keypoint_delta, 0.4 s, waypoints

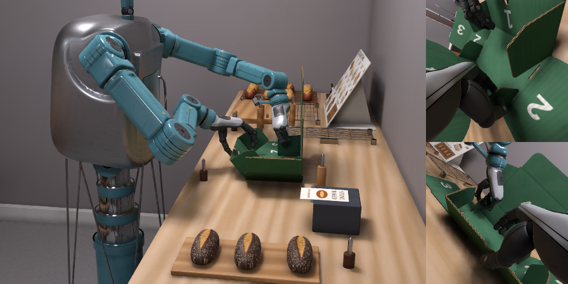R 91 530 1743, 40 91 7, 90 -40 15, 58, tips 15 10 124, 21 83 126, 4 83 125. L 245 553 1842, 33 94 8, 13 -13 98, 0, tips 19 -36 105, 20 -51 105, 6 -45 63. Base. Camera 593, 0 28 96, 100 0 0

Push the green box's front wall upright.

R531485498483502496494507495t500500500i500500500m500499500 L501511502499499502499500502t501485492i503512493m500499501 B500500500
